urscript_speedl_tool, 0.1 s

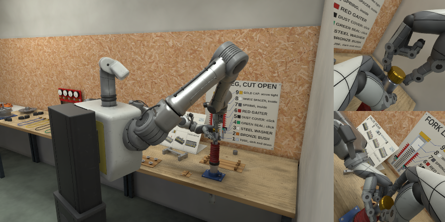R 279 442 1275, 1 100 -1, 12 1 99, 16, tips 15 27 134, 18 70 135, 7 49 68, -11 46 61. L 287 499 1259, 46 40 -79, -86 0 -51, 1, tips 17 -38 133, 18 -61 135, 7 -49 68, -11 -47 60. Base. Camera 741, 0 26 97, 100 0 0

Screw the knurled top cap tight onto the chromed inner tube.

speedl(in_tool([-0.008, -0.002, 0.006, 0.01, 0.01, 0.37]), a=5) # right
rq_move(253) # right
set_thumb([0.000, 0.000, 0.000]) # right
set_index([0.000, 0.000, 0.000]) # right
set_middle([0.000, 0.000, 0.000]) # right
set_ring([0.000, 0.000, 0.000]) # right
speedl(in_tool([0.001, 0.000, 0.003, 0.00, 0.00, 0.00]), a=5) # left
rq_move(255) # left
set_thumb([0.000, 0.000, 0.000]) # left
set_index([0.000, 0.000, 0.000]) # left
set_middle([0.000, 0.000, 0.000]) # left
set_ring([0.000, 0.000, 0.000]) # left
set_base([0.000, 0.000, 0.00])
